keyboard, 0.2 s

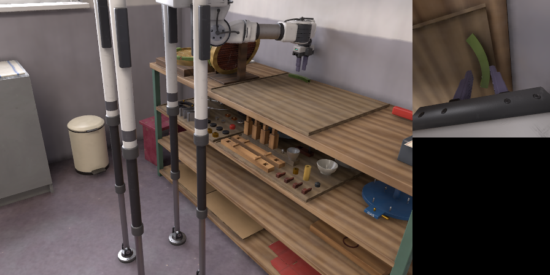R 508 478 1816, 0 100 1, 82 -1 57, 36. Base. Camera 1365, 1 44 90, 100 -2 0

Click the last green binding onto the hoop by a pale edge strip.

> d3 f7 w3
